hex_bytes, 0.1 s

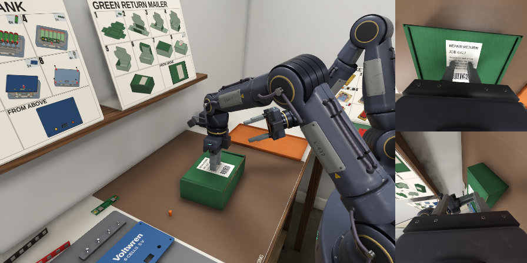R 193 434 871, -95 29 -10, 31 94 -15, 60. L 63 507 761, 0 100 0, 43 0 90, 30. Base. Camera 593, 0 45 89, 100 0 0

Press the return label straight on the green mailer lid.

8048018058008008007577D57FA79C800800800B9B800800800
